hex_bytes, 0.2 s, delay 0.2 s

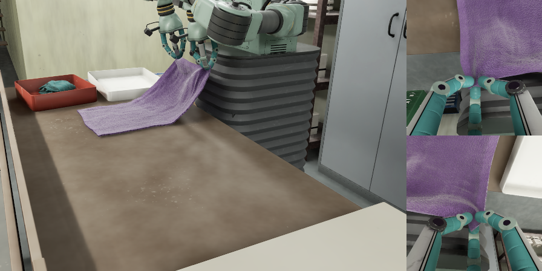R -87 262 1451, 24 96 14, -10 -11 99, 3, tips 0 -12 145, 10 4 146, -5 2 147. L 21 261 1277, 23 96 14, -80 11 60, 6, tips 0 16 145, 10 -3 146, -7 -2 147. Base. Camera 440, 1 37 93, 100 -2 0

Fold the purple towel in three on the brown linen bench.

89F7BF80A7F57F08C0EF280080080080080080080080080089E84180C8147E2730F33800800800800800800800800800800800800
